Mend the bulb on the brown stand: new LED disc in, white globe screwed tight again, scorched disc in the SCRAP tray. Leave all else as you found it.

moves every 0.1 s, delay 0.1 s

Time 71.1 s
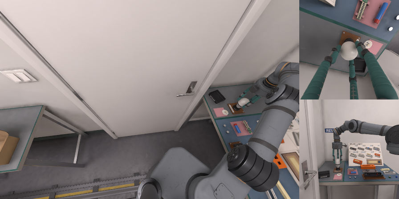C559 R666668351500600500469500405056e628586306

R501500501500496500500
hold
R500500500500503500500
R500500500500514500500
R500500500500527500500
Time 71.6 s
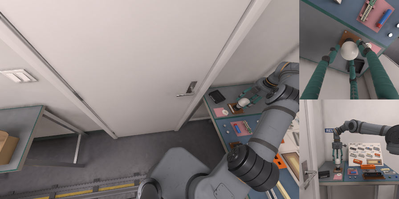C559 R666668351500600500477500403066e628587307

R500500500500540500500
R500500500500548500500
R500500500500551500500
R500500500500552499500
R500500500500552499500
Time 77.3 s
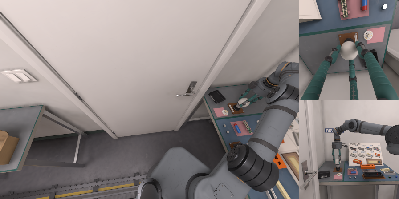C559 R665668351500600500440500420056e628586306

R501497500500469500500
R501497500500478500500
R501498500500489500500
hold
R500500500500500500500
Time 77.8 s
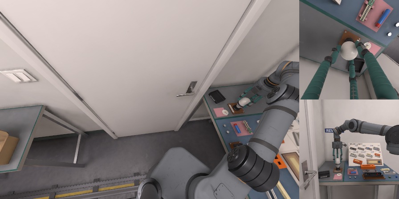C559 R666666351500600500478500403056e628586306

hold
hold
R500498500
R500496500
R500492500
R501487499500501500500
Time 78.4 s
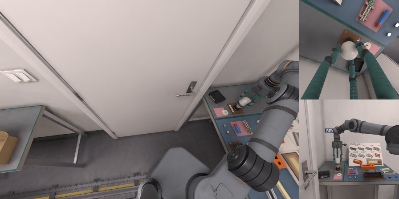C559 R666665351500600500478500402056e628585306

R502480497500505500500
R503476495500510500500
R507475491499517500500
R510477487499525501500
R514483482500533501500
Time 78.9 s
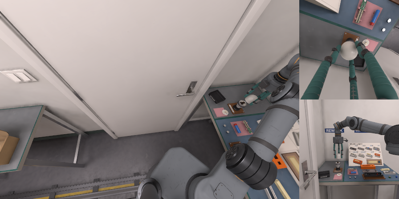C559 R668653348500600500458500409056e628582305

R516490479500539500500
R517499478500539500500
R516509480499537500500
R514521484499531499500
R510532488500525499500
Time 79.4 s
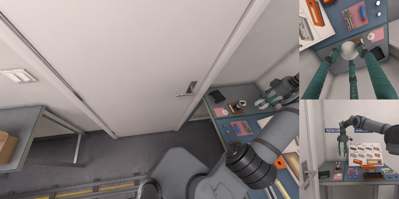C559 R677654336500600499408499461056e633579298

R507541492500518499500
R505547494500512500500
R504548497501508500500
R504544498501506499500
R503536498500504499500
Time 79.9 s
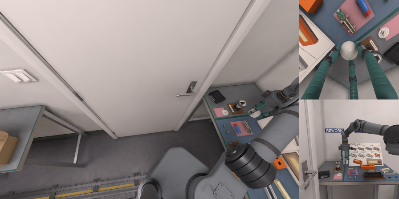C559 R680676333499600500401499483056e636585298

R501527499500503499500
R501518500
R501511500
R500505500
R500502500
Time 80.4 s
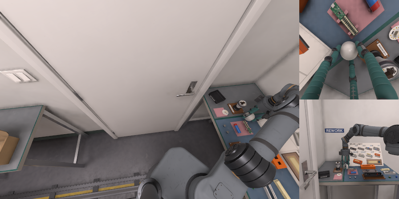C559 R681688333500600500401500487056e637592299

hold
hold
R500501500500500500513
hold
hold
hold
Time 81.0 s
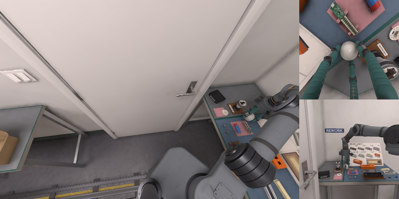C559 R681688333500600500401500487062e637592299

hold
hold
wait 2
R500497500
R500494500
R500489500
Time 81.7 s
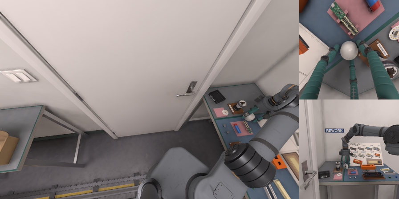C559 R681687333500600500401500487069e637592299

R500485500
R499478500500499500500
R497472501500497499477
R495468503500494496500e489467496
R492467506500490493500
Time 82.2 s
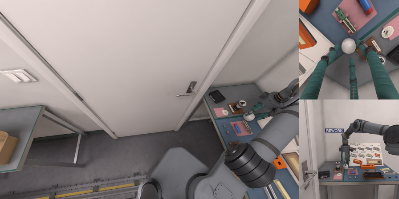C559 R679674333503600501402504482063e634580297

R488470508500485489500
R483475511499480486500
R479482513497477483500
R478489514495474481500
R477494515492474480500
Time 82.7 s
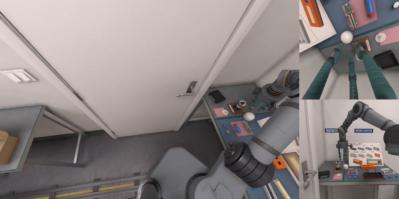C559 R671662339531595504420528447046e616559299

R476497515491474480500
R476499516490476480500
R478499514489478481500
R483498512489482484500
R487498510491487487500
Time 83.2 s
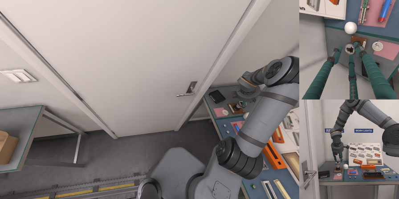C559 R660661347558581508460537416046e601555306

R492498506494492491500
R496499504497495495500
R499500501499498497500
hold
hold
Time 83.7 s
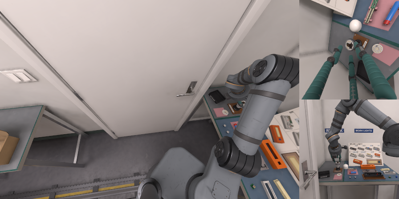C559 R656660350567574509474534410046e594557311

hold
hold
R502501500499500501481
R504501501
R508502502500500500500
R512503502
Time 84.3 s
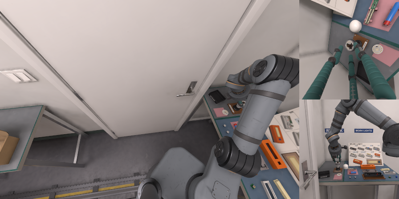C559 R657660350566575508474533409039e595557311

R515504502
R515505502500500500497
R512506502
R509506502500500500500
R505506501
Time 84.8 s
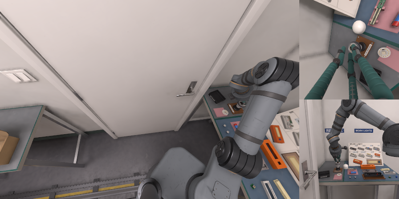C559 R664663351566575508474533409024e599561312

R502506500
R501504500
R500503500500500500494
R500502501
R500502501500500500486
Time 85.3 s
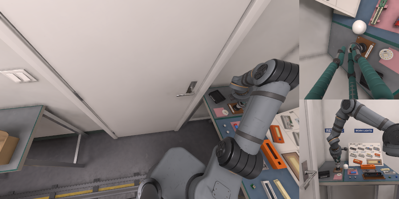C559 R666666351566575508474533409023e601563313

hold
hold
hold
R500499500500500500494
R500498500500500500504
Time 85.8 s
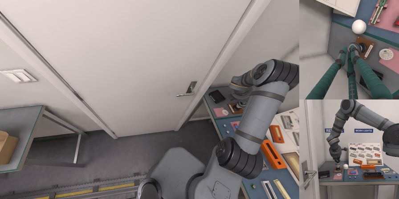C559 R666666351566575508474533409015e601563314

R500495500
R499491500
R498486501
R497483503500498500500
R493479507500495501500
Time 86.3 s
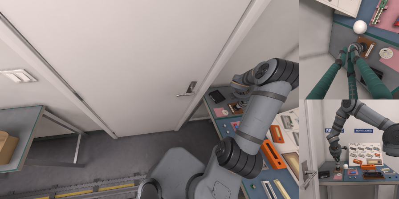C559 R665662351566575508474533409015e600561312

R488478511500492502500
R481479517499488502500
R475482524499484501500
R470490529500480501500
R468498531501479501500
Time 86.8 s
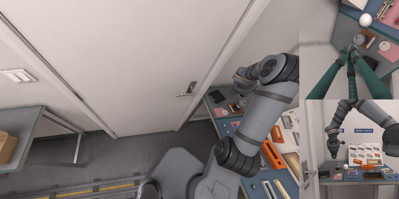C559 R657651359562576520491532406015e594552307

R470509529501480500500
R474519526501482499500
R479530520501486499500
R485537515502490499500
R490539511502493499500
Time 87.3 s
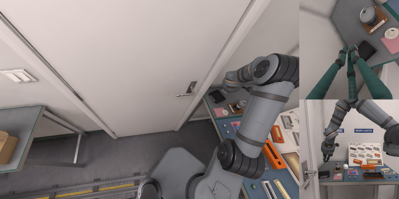C559 R642658373552575540523532408015e592555309

R494538506501495500500
R496531504501496500500
R498523502
R499514501
R500507501
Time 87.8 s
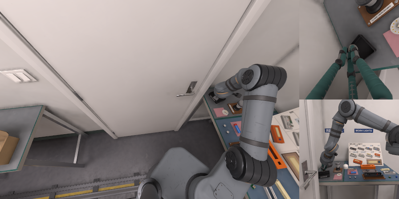C559 R638676377549574546532534411015e595569315

hold
hold
hold
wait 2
R500502500
R500504501
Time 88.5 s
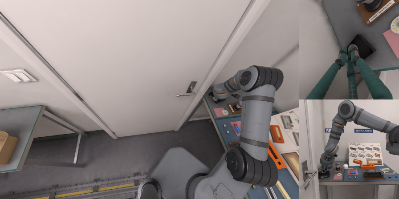C559 R638678377549574546532534411015e595571316

R500508501499499500500
R500511501
R500512501
R500512500
R500511500
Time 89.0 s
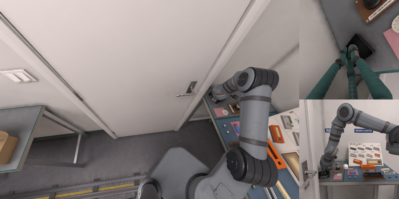C559 R638683378549574545532533411015e596576318

R500508500
R499505500
hold
R499502500
hold
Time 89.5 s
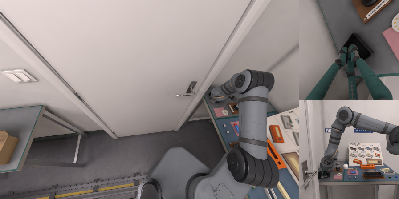C559 R638685378549574546532533411015e596578319

hold
R500500500500500500500
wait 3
R500500500500500500510
R500500500500500500504
hold
hold
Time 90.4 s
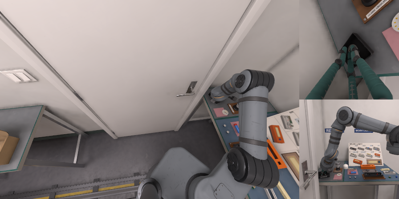C559 R638685378549574546532533411019e596578319

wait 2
R500499500500500500504
R500497500
R500493500500500501500
R500488499500501502500
R500484497501505504500
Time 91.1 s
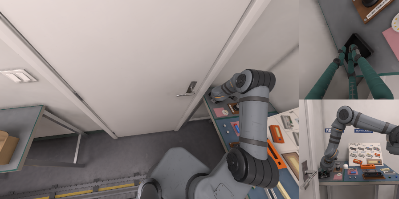C559 R638683378549574546532534411023e596575317

R500483495503509508519
R501486490505516513500
R503489486507523518500
R503493483509530522500
R502496481509533523500
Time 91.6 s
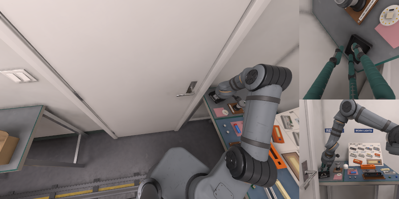C559 R639676374544580541503544410042e598567313

R501499484506528519500
R501500488504522514500
R501501490503519511500
R501501490502518511500
R502500489502519510500
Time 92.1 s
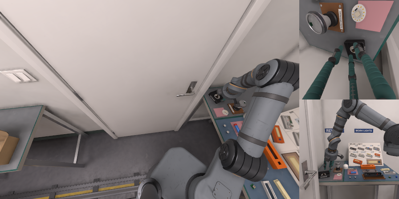C559 R640675366534589532447546429042e600561311

R502500489502521510500
R503501488502521511500
R502501489502521511500
R502501486501528513500
R501501481501536516500
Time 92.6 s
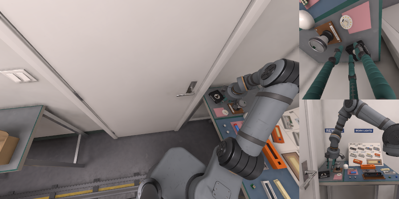C559 R641675360526594524417534457042e603560310

R501501479500542517500
R503501478499544516500
R502502480497542514500
R502502481496540512500
R502502484495534509500
